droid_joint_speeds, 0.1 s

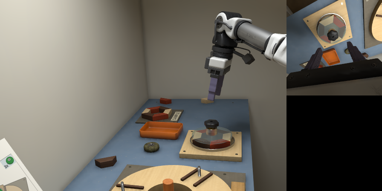R joints -98 105 61 125 72 99 137, 564 199 186, 18 11 -98, -19 98 8, 70. Torso joints 573. Camera 163 1063 467, 60 -75 -27, -79 -60 -9

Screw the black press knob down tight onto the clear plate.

done
